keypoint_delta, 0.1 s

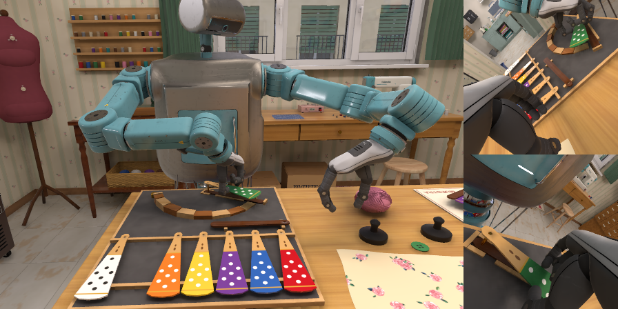R -1 345 744, 6 100 0, 59 -3 81, 17, tips 17 23 106, 17 71 108, 6 38 69. L 230 280 540, 0 100 -1, 100 0 4, 41, tips 15 -19 124, 21 -75 125, 4 -75 125. Base. Camera 385, 0 30 95, 100 1 0

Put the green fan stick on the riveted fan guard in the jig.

R500504500503500504497500496t500501499i500497499m500500500 L500500500504500500496500500t500500500i500500500m500500500 B500500500
